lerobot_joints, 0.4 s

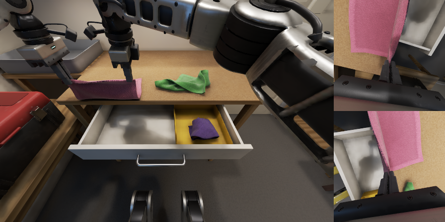R joints 104 -14 -88 49 -82 90 -29, 488 138 211, 12 8 -99, 99 6 12, 3. L joints 93 58 -73 85 91 -110 -58, 473 354 210, -1 -1 -100, -100 -6 1, 4. Torso joints 225. Base. Head 0 47. Camera 120 0 426, 68 0 -73, 0 -100 0
{"right_j1.pos": 104.0, "right_j2.pos": -14.5, "right_j3.pos": -88.3, "right_j4.pos": 49.2, "right_j5.pos": -82.4, "right_j6.pos": 90.2, "right_j7.pos": -29.4, "right_grip.pos": 2, "left_j1.pos": 93.2, "left_j2.pos": 57.6, "left_j3.pos": -73.4, "left_j4.pos": 85.0, "left_j5.pos": 90.6, "left_j6.pos": -109.6, "left_j7.pos": -58.5, "left_grip.pos": 4, "t1.pos": 224.5, "forward.pos": 0.0, "left.pos": 0.0, "turn_left.pos": 0.0, "pan.pos": 0.0, "tilt.pos": 47.0}

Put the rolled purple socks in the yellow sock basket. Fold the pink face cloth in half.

{"right_j1.pos": 101.0, "right_j2.pos": -11.5, "right_j3.pos": -90.3, "right_j4.pos": 48.6, "right_j5.pos": -90.5, "right_j6.pos": 74.2, "right_j7.pos": -34.8, "right_grip.pos": 0, "left_j1.pos": 93.3, "left_j2.pos": 47.8, "left_j3.pos": -74.7, "left_j4.pos": 67.2, "left_j5.pos": 85.0, "left_j6.pos": -107.3, "left_j7.pos": -64.9, "left_grip.pos": 0, "t1.pos": 224.5, "forward.pos": 0.1, "left.pos": 0.0, "turn_left.pos": 0.0, "pan.pos": 0.0, "tilt.pos": 47.0}
